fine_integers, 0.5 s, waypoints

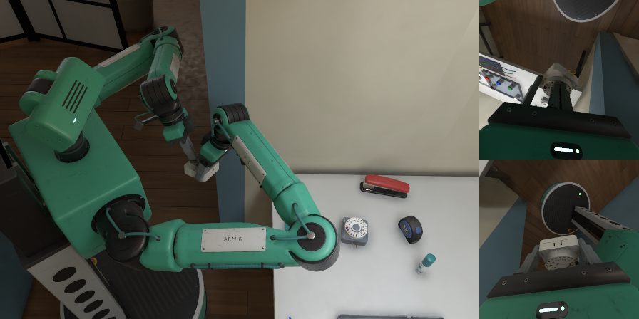R 347 -113 200, -31 12 -94, -90 -35 25, 74. L 325 -66 233, 11 -42 -90, 58 76 -29, 1. Camera 32 -734 1214, 33 48 -82, 82 -57 -1
34746,-11303,19983,24678,-17383,-5093,7412,32460,-6636,23313,8391,27277,-5635,143

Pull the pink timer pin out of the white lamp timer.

34789,-11312,19847,24666,-17374,-5093,6413,32765,-6163,25038,8379,27253,-5656,23
